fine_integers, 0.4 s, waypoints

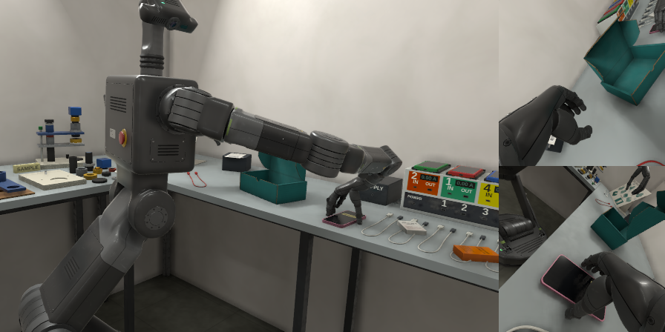R 533 -273 14, 0 0 -100, -24 97 1, 91, tips 15 -6 124, 21 100 126, 4 99 125, -13 100 122, -27 96 106. L 434 310 176, 16 -6 -98, -92 35 -17, 32, tips 15 -23 125, 21 -70 126, 3 -70 125, -13 -70 122, -27 -72 109. Base. Camera -407 -1064 395, 57 80 -19, 82 -57 5
53282,-27317,1399,3769,-31153,-72,9063,1483,-607,12449,2085,9967,12552,399,9946,12502,-1267,9990,12209,-2670,9596,10645,43443,31029,17613,-17179,25002,-2154,3198,1499,-2320,12467,2086,-7008,12557,345,-7029,12549,-1281,-7030,12176,-2741,-7245,10923,0,0,0

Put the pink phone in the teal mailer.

53227,-27321,1235,3769,-31135,-9,6897,1487,544,12455,2083,8799,12558,389,8739,12501,-1266,8890,12151,-2770,8746,10895,43456,31024,17601,-17181,25005,-2151,3218,1507,-2332,12467,2083,-6990,12553,343,-7033,12546,-1299,-6974,12198,-2736,-7261,10923,-5,1,2
